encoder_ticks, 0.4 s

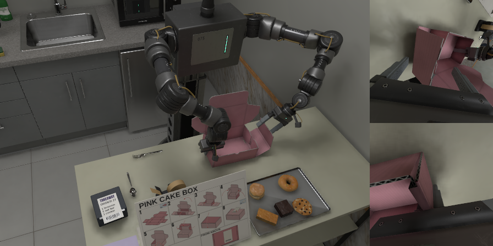R joints 91 14 -122 93 -60 16 -7, 454 -137 22, -28 2 -96, -9 -100 0, 9. L joints 97 41 -120 105 -31 23 -28, 486 153 121, -12 -63 -77, -6 -77 64, 110. Torso joints 796. Base. Camera 1263 -662 1194, -63 31 -71, 39 92 5
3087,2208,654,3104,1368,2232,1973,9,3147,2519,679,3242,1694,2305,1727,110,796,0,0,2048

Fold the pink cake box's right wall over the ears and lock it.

3084,2205,652,3093,1368,2244,1964,0,3136,2518,678,3237,1700,2298,1717,110,795,0,0,2048
